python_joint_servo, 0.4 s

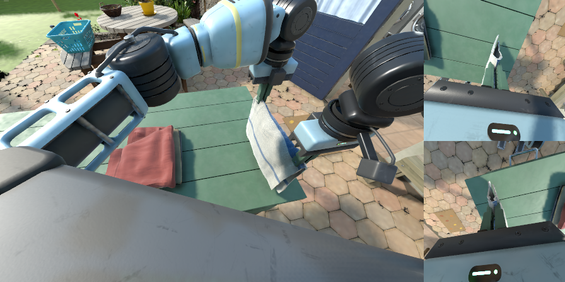R joints 133 42 -97 128 106 -86 60, 366 -148 1041, 0 1 -100, -41 91 1, 4. L joints 117 -6 -81 51 88 -99 -98, 572 -48 1040, 0 0 -100, 42 -91 0, 5. Torso joints 439. Base. Head 14 55. Camera 166 17 1339, 56 14 -82, 24 -97 0
right.servo_j([2.323, 0.730, -1.696, 2.228, 1.846, -1.494, 1.047])
right.gripper.move(0.004)
left.servo_j([2.042, -0.097, -1.418, 0.892, 1.538, -1.726, -1.717])
left.gripper.move(0.005)
torso.move(0.439)
base.move(0.000, 0.000, 0.000)
head.move(0.244, 0.959)

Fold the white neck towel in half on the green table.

right.servo_j([2.300, 0.737, -1.731, 2.235, 1.805, -1.478, 1.042])
right.gripper.move(0.000)
left.servo_j([2.016, -0.123, -1.427, 0.849, 1.522, -1.703, -1.738])
left.gripper.move(0.000)
head.move(0.243, 0.958)
